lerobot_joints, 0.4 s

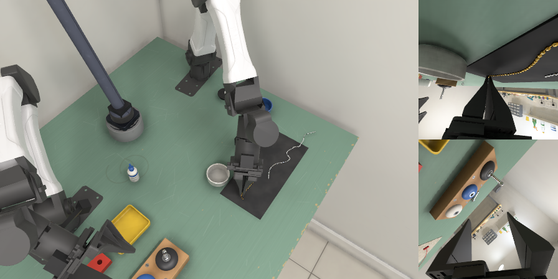R joints -37 -55 153 30 51 15, 277 -320 124, 87 13 -48, 20 80 57, 75. L joints 38 18 117 3 72 -19, 384 -9 15, 30 -64 -71, 91 42 0, 3. Camera 522 -388 795, -31 49 -81, 85 53 0
{"right_j1.pos": -37.0, "right_j2.pos": -55.1, "right_j3.pos": 153.1, "right_j4.pos": 30.3, "right_j5.pos": 51.3, "right_j6.pos": 14.5, "right_grip.pos": 100, "left_j1.pos": 38.5, "left_j2.pos": 18.4, "left_j3.pos": 117.3, "left_j4.pos": 2.6, "left_j5.pos": 71.6, "left_j6.pos": -19.5, "left_grip.pos": 3}

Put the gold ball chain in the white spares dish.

{"right_j1.pos": -37.1, "right_j2.pos": -55.1, "right_j3.pos": 153.1, "right_j4.pos": 30.3, "right_j5.pos": 51.3, "right_j6.pos": 14.5, "right_grip.pos": 100, "left_j1.pos": 38.0, "left_j2.pos": 15.8, "left_j3.pos": 117.2, "left_j4.pos": 7.5, "left_j5.pos": 71.4, "left_j6.pos": -19.5, "left_grip.pos": 3}
